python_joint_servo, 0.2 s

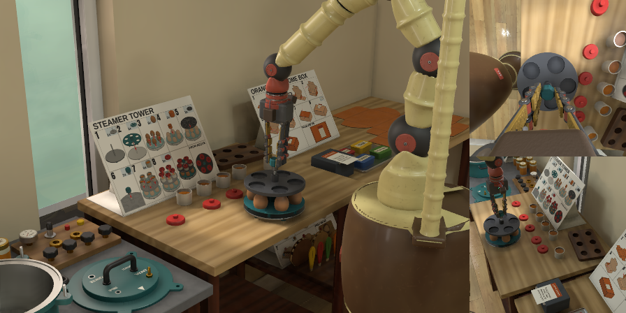R joints 16 -10 33 113 1 44 -84, 423 -107 170, 0 1 -100, 93 -37 0, 30. Torso joints 226. Base. Camera 75 1824 928, 22 -91 -36, -97 -24 0
arm.servo_j([0.273, -0.177, 0.581, 1.968, 0.011, 0.767, -1.470])
arm.gripper.move(0.030)
torso.move(0.226)
base.move(0.000, 0.000, 0.000)

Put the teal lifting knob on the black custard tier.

arm.servo_j([0.271, -0.172, 0.588, 1.969, 0.011, 0.755, -1.469])
arm.gripper.move(0.024)
